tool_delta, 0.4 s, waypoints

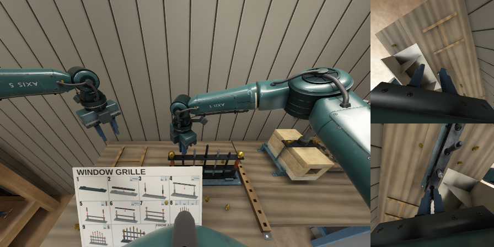R -10 399 341, 0 100 1, 57 1 -82, 9. L -288 319 353, 0 100 0, 62 0 78, 38. Base. Camera 619, 0 60 80, 100 0 0

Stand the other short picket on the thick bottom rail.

R500500531500500500491 L500500500 B500500500
